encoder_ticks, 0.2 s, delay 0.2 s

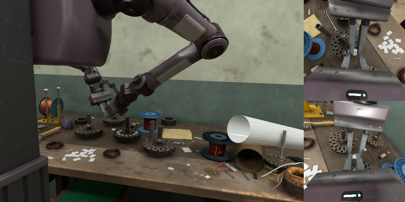R joints 73 33 -122 110 5 -26 -128, 425 69 893, 41 67 -61, 91 -28 31, 12. L joints 62 48 -85 96 -58 7 16, 438 92 885, -10 -53 -85, -90 41 -15, 24. Torso joints 801. Base. Camera -345 -435 1123, 92 35 -17, 36 -93 3
2874,2428,661,3298,2103,1751,590,12,2755,2591,1084,3142,1388,2128,2230,24,801,0,0,2048

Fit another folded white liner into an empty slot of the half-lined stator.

2922,2463,680,3343,2006,1750,658,9,2799,2576,1067,3116,1354,2122,2278,24,802,0,0,2048
